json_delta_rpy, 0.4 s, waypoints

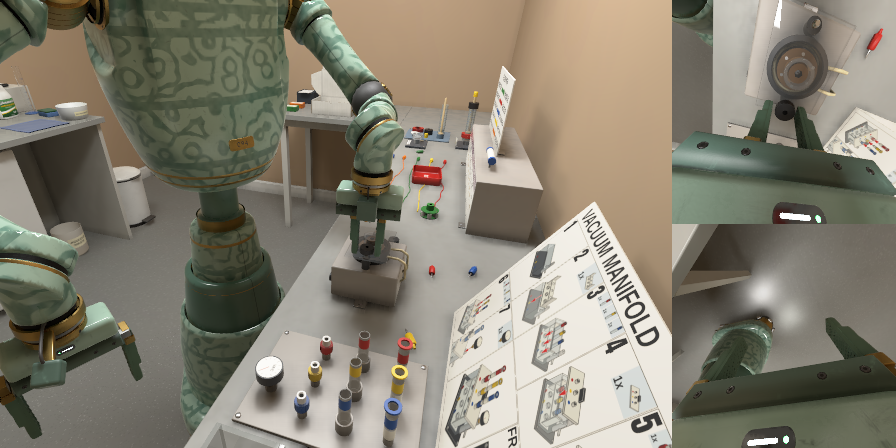R 375 -407 837, 0 0 -100, 0 -100 0, 110. L 467 49 918, 0 0 -100, 84 54 0, 32. Base. Camera 831 -399 1282, -62 62 -48, 70 71 2

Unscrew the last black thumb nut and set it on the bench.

{"right": {"position": {"x": 0.0, "y": -0.1, "z": 0.0}}, "left": {"position": {"x": 0.1, "y": 0.3, "z": -0.3}, "rotation": {"roll": 0.1, "pitch": 0.0, "yaw": 53.8}, "grip": 0.19}}
